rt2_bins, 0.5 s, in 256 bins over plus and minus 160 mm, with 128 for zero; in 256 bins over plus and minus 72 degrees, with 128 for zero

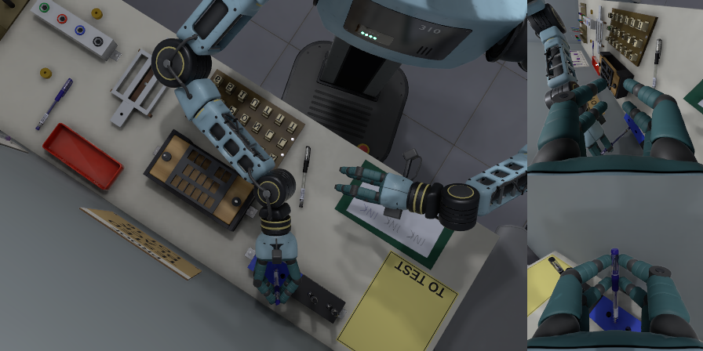R 636 -50 174, 88 33 -34, 35 -94 0, 4, tips 18 -10 130, 19 10 131, -19 11 131, -19 -11 131. L 375 13 186, 2 -88 -48, -5 48 -88, 21, tips 19 19 131, 19 -18 131, -19 -19 131, -19 19 131. Base. Camera 525 -109 1186, -11 -4 -99, -32 95 -1

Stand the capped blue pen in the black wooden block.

0 130 139 124 128 126 128 255 128 128 128 128 128 128 128 128 128 128 128 128 128 128 128 128 128 128 207 128 128 128 128 128 128 128 128 128 128 128 128 128 128 128
